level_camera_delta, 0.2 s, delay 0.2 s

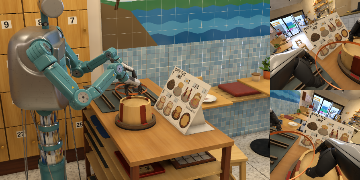R -18 702 1930, -3 94 34, 99 -1 13, 37, tips 13 11 124, 15 83 125, 6 44 73. L -45 701 2124, 6 94 -34, -99 1 -14, 37, tips 14 -11 124, 15 -82 125, 6 -44 73. Base. Camera 864, 0 33 94, 100 1 0

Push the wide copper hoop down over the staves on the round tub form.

R500499500501500500499t502501500i501500500m500500499 L500499498500500500499t502500500i500501500m500500499 B510454404
